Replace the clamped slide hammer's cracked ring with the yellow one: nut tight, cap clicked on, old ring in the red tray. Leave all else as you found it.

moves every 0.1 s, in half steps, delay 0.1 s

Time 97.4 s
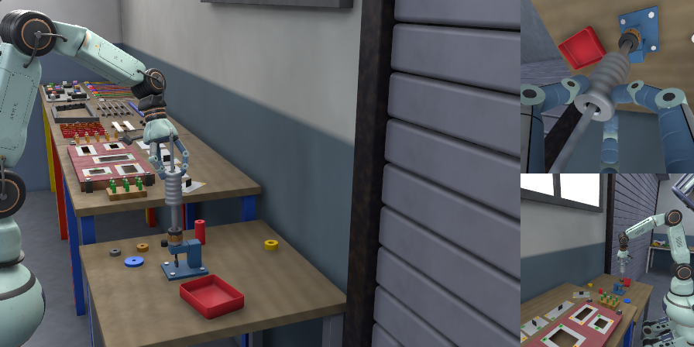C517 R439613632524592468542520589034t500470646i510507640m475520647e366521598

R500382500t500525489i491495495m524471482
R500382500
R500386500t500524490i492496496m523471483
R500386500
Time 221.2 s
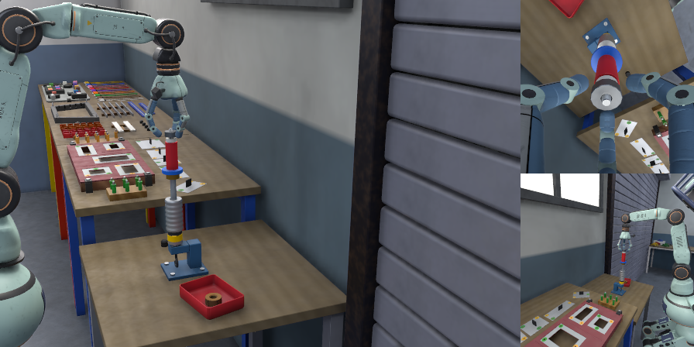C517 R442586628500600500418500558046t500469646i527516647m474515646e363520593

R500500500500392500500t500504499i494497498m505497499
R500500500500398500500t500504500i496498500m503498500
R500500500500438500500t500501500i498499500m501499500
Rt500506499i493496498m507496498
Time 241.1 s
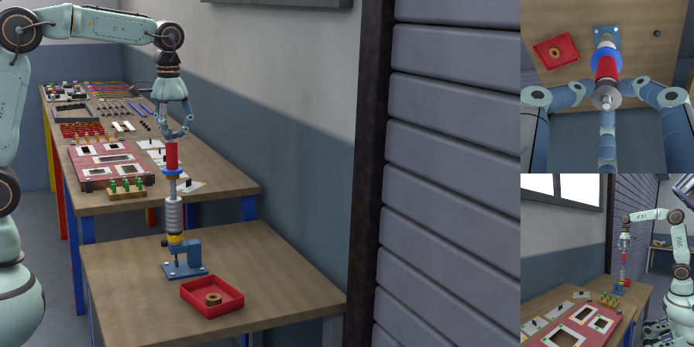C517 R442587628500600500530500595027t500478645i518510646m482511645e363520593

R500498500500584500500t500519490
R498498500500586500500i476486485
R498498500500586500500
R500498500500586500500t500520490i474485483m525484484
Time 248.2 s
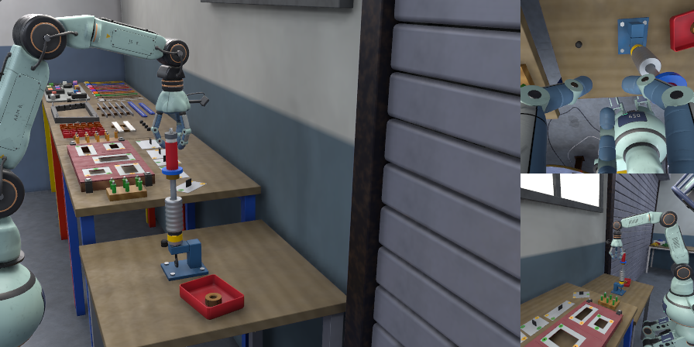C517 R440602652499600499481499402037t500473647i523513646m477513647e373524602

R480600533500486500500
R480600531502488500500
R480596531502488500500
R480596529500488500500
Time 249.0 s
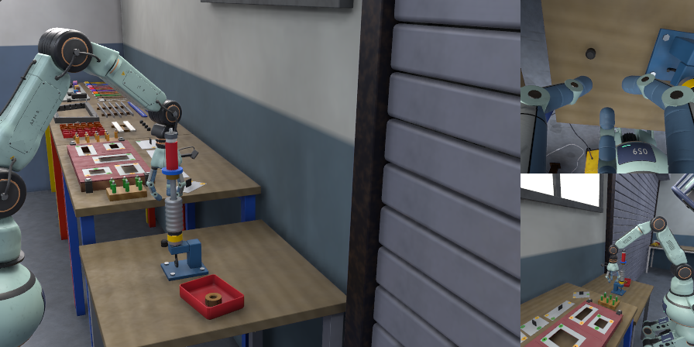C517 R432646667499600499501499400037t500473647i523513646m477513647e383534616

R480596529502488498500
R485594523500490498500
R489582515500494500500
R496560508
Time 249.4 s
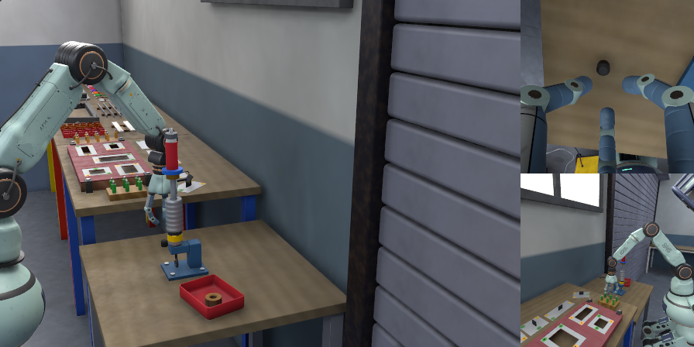C517 R428667673500600499510499400037t500473647i523513646m477513647e389543626

R498534502502498500500
R500514500
hold
hold
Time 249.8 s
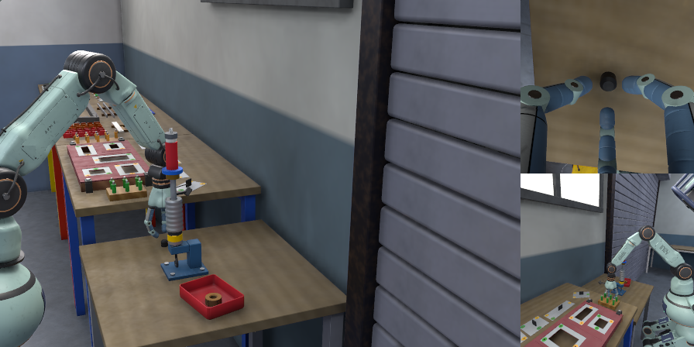C517 R427676674500600500511500401037t500473647i523513646m477513647e392548630

R500502500
R500508498
R498516496t500501500i499500500m501499500
R498526496t500505499i495497499m506497498
R500532498t500501500i499500500m501499500
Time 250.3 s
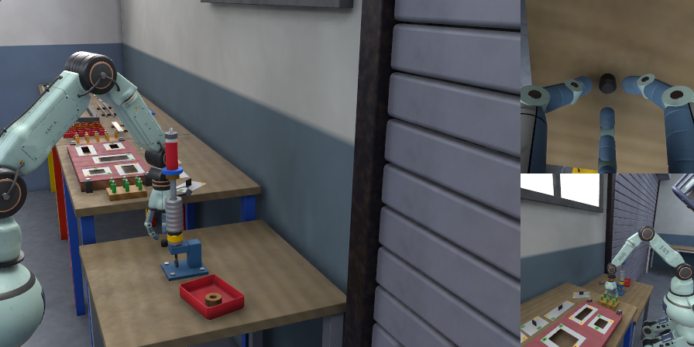C517 R427678673500600500511500401037t500474647i523513646m477513647e392549631

R500528500t500504499i496498499m505497499
R500520500t500505501i496498501m504498501
Rt500502500i499499500m501500500
R500502500500498500500t500504499i495497498m505497498
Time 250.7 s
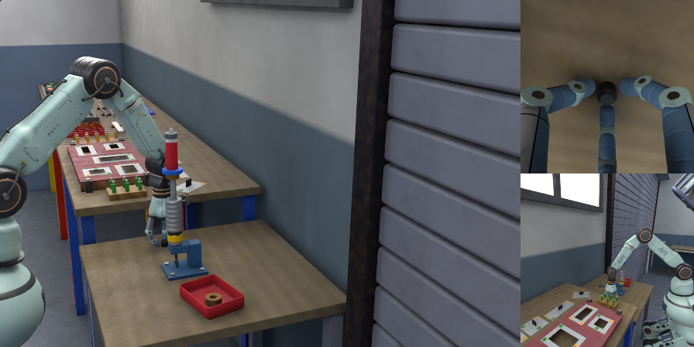C517 R427684673499600500511500401027t500478646i519511646m482510646e394552633

Rt500505500i496497500m504497500
R500500500500498500500i497498501m503498501
Rt500499500i501500501m498501501
Rt500501498i498499498m503498498
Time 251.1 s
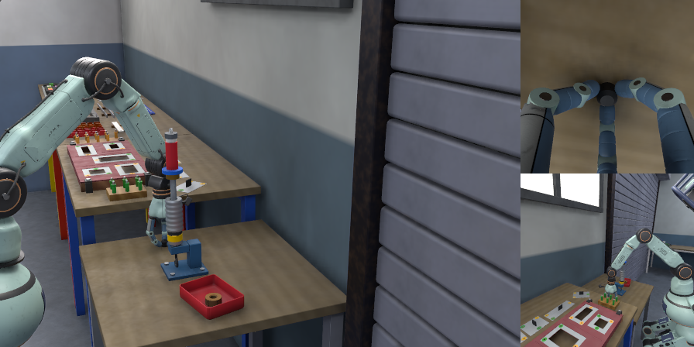C517 R427684673500600500513500401020t500482647i516509647m485509647e394552633

Rt500505497i493496496m507496496
Rt500508497i490494495m510494495
R500498500i491495496
R500488500t500507497i492495496
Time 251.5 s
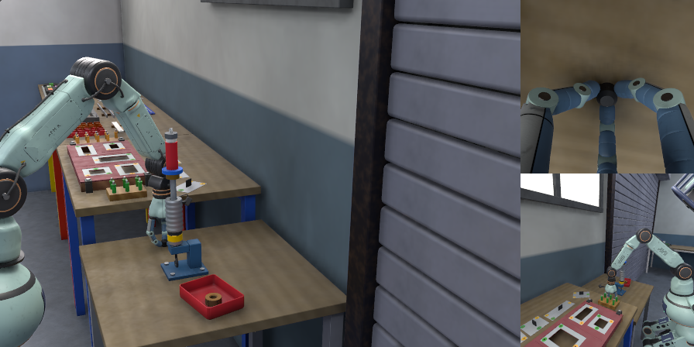C517 R427684673500600500513500401018t500483646i515508645m486508646e394553633

R500470500
R500442498
R503416492
R505400482
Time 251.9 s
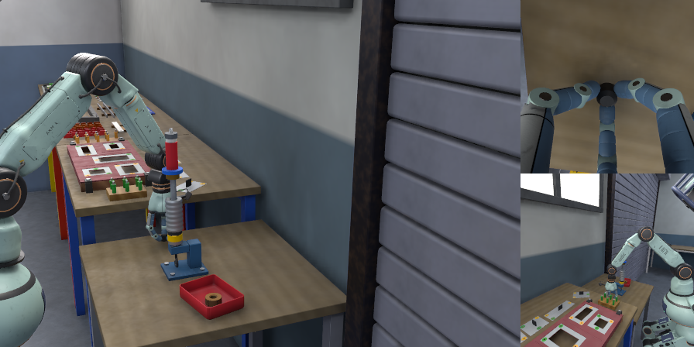C517 R427677673500600500513500401017t500483646i514508645m486508646e392548630

R508396474
R510394471
R510394469
R510394469
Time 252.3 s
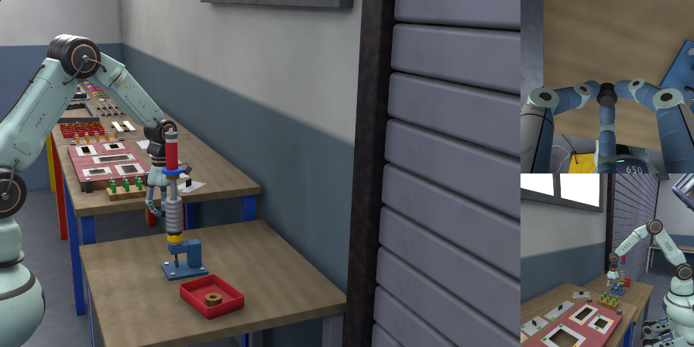C517 R429654668500600500513500401017t500483646i514508645m486508646e384536619

R510394469498502500500
R510392467
R510394469
R512392469
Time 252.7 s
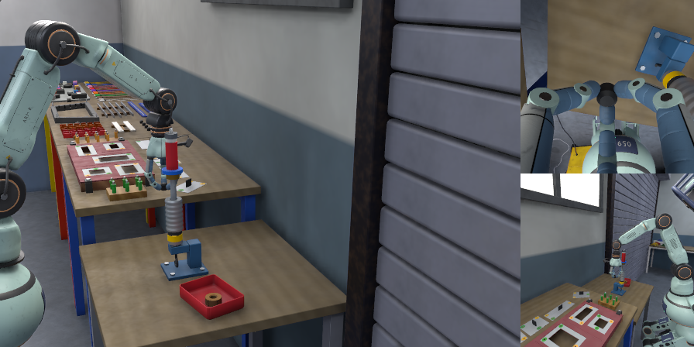C517 R431631660500600500512500401017t500483646i514508645m486508646e376527608

R512394467
R512396467
R512394465
R515398461
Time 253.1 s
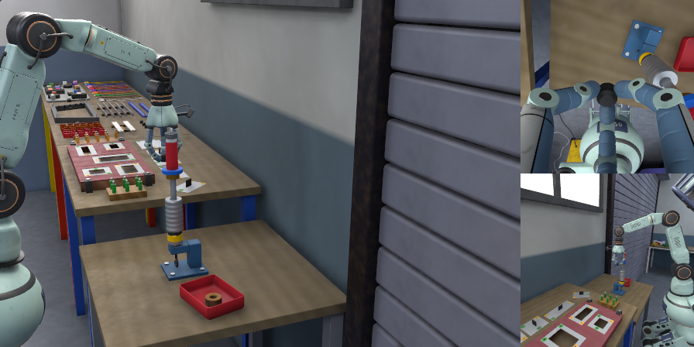C517 R433607653500600500512500401017t500483646i514508645m486508646e369523600

R517398453
R520402445500502500500
R522412441
R524428437
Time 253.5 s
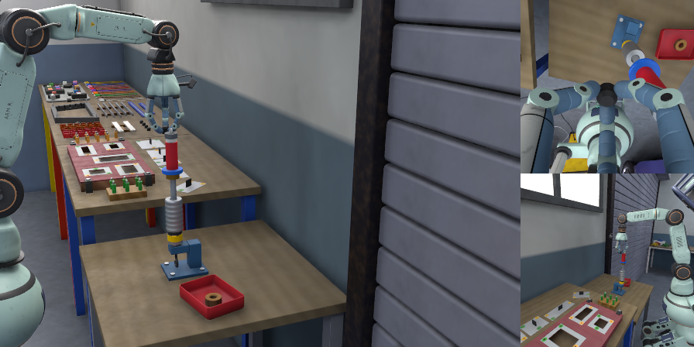C517 R436584643500600500511500401017t500483646i514508645m486508646e364520595

R526444438
R519476453
R512502469
R507522484
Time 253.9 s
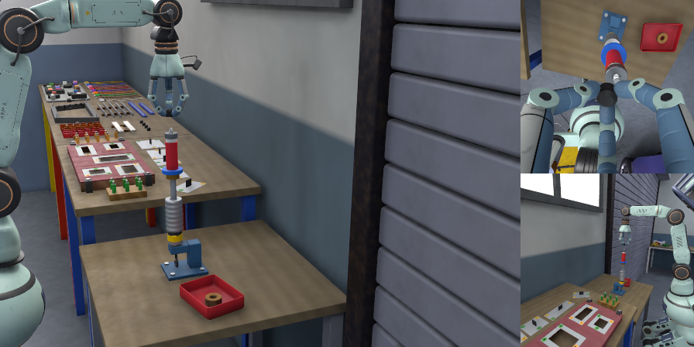C517 R441573630500600500511500401017t500483646i514508645m486508646e364520593

R502528494
R500520500
hold
hold
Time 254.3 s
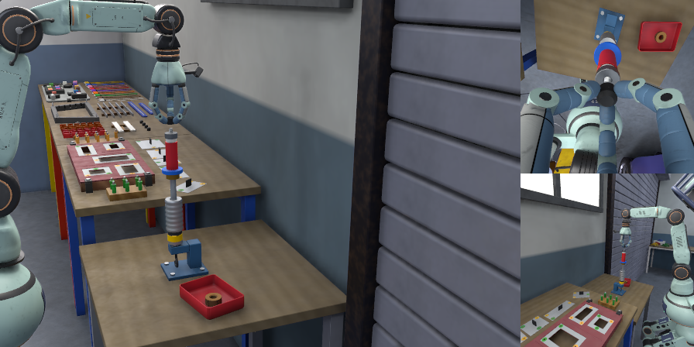C517 R442577628500600500511500401017t500483646i514508645m486508646e363520593

hold
R502502500
R502508500
R502510500
R500510500
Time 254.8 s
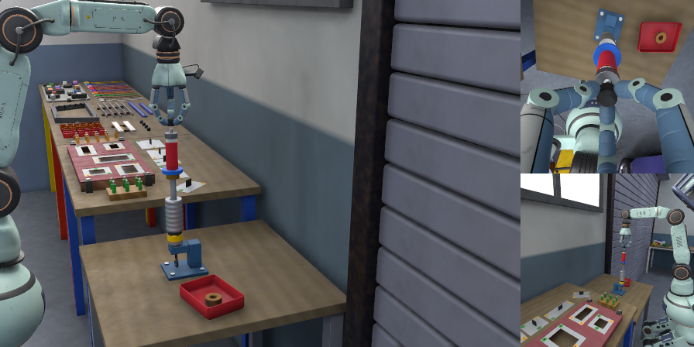C517 R442578628500600500511500401017t500483646i514508645m486508646e364520593

R498512500
R500512500
R500510500
R500510500
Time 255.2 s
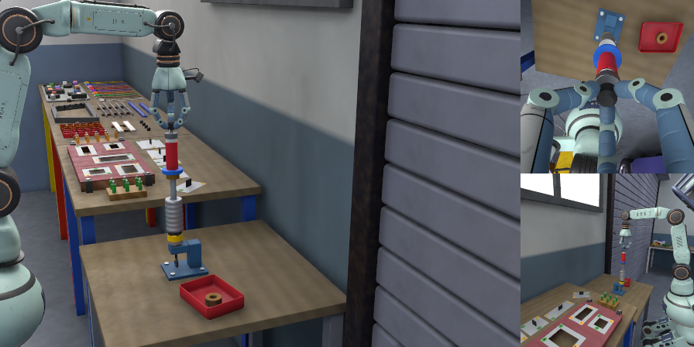C517 R442581628500600500511500401017t500483646i514508645m486508646e364520593

R500508500
R500506500i493495497m508495496
hold
hold
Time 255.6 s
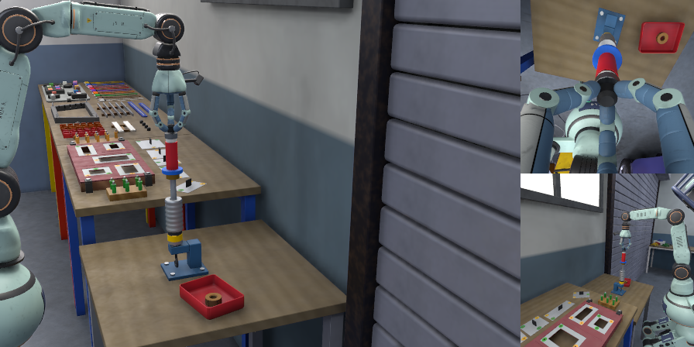C517 R442582628500600500511500401017t500483646i515508646m486508646e363520593

hold
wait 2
R502500502
hold
hold
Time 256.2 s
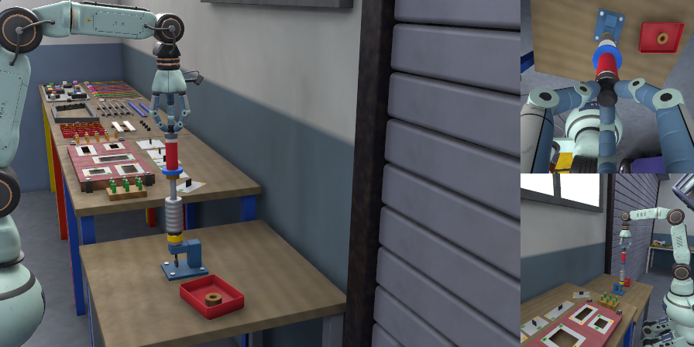C517 R442582628500600500511500401017t500483646i515509646m486508646e364520593

Ri494495496m507495496
Rt500503499i497498499m503498499
Rt500499500i501500500m499500500
Rt500497500i502501500m498501500
Rt500495500i504502500m497502500
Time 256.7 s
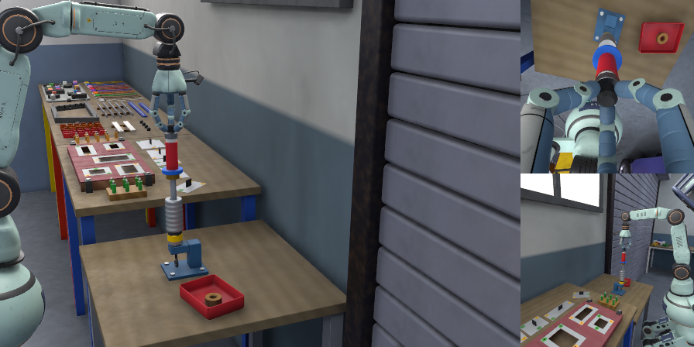C517 R442582628500600500511500401019t500483646i515509646m485509646e364520593

Rt500494500i506503500m495503500
Rm494503500
Rt500497501m496502501
Ri502501501
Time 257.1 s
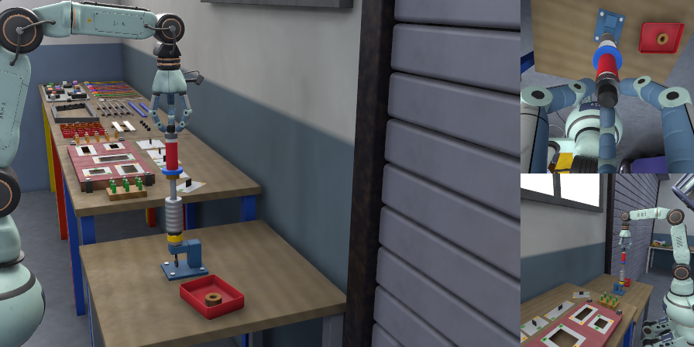C517 R442582629500600500511500401031t500477646i520512646m480512646e364520593

R500490500
R500474500t500502500i499499501m502499500
R500470500t500505500i496497500m505497500
R500476500t500505500i495497500
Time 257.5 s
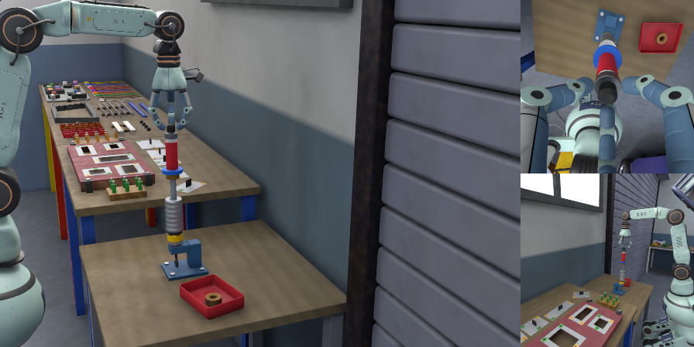C517 R442580628500600500511500401034t500476647i522513647m478513647e364520593

R500488500t500505500i495497500m505497500
R500496500500498500500t500505500i495497500m505497500
R500502500500496500500t500505500i495497500m505497500
R500504500500496500500t500505500i495497500m505497500
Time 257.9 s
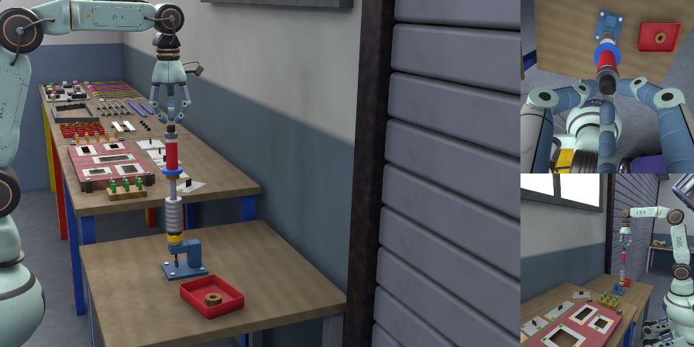C517 R442576628500600500512500401021t500482647i516509647m484509647e364520593

Rt500505500i495497500m505497500
R500502500500496500500t500505500i495497500m505497500
R500504500t500505500i494497499m506497499
R500504500500498500500t500505500i494497499m506497499
